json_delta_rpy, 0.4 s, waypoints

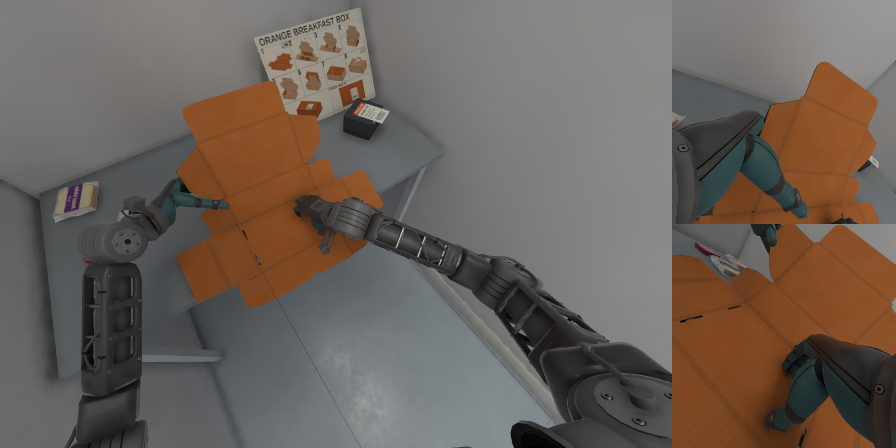R 574 -104 826, 21 5 -98, 90 39 21, 69, tips 15 4 125, 21 88 125, 4 87 125, -12 90 122. L 667 92 967, 10 -87 -48, -98 -17 9, 95, tips 15 8 124, 20 -101 126, 4 -102 125, -13 -102 122. Base. Camera 221 -27 1436, 45 -20 -87, -41 -91 0

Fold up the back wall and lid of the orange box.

{"right": {"position": {"x": 1.0, "y": 0.9, "z": -11.7}, "rotation": {"roll": -3.4, "pitch": 13.9, "yaw": -0.5}, "grip": 0.74, "thumb": {"thumb_x": 0.1, "thumb_y": 0.1, "thumb_z": 0.1}, "index": {"index_x": 0.2, "index_y": 0.8, "index_z": 0.0}, "middle": {"middle_x": 0.1, "middle_y": 4.0, "middle_z": 1.5}, "ring": {"ring_x": 0.0, "ring_y": 0.2, "ring_z": 0.0}}, "left": {"position": {"x": -64.4, "y": -3.6, "z": 5.2}, "rotation": {"roll": 15.5, "pitch": -13.8, "yaw": -12.1}, "grip": 1.00, "thumb": {"thumb_x": 0.0, "thumb_y": -0.1, "thumb_z": 0.0}, "index": {"index_x": 1.0, "index_y": -2.3, "index_z": -2.0}, "middle": {"middle_x": 0.0, "middle_y": 0.0, "middle_z": -0.1}, "ring": {"ring_x": 0.0, "ring_y": -0.2, "ring_z": 0.0}}, "base": {"forward": 0.1, "left": 0.0, "turn_left": 0.0}}
